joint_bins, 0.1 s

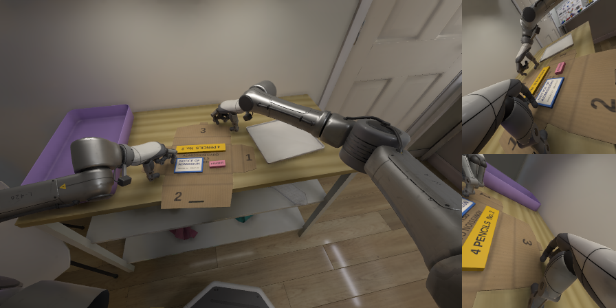R joints 71 21 -67 71 82 -42 -13, 738 112 9, 6 15 -99, 35 92 16, 31, tips 14 18 123, 16 83 124, 7 47 81, -11 43 72. L joints 11 77 -38 138 33 -42 41, 493 279 10, 14 -10 -99, -83 53 -17, 32, tips 14 -17 123, 17 -83 124, 7 -47 80, -11 -44 71. Torso joints 611. Base. Head 7 48. Camera 131 11 528, 66 8 -75, 12 -99 0

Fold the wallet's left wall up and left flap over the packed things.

129 126 128 124 126 129 132 74 128 128 128 128 128 128 128 128 128 128 128 128 131 130 127 124 133 133 123 81 128 128 128 128 128 128 128 128 128 128 128 128 128 128 128 128 128 128
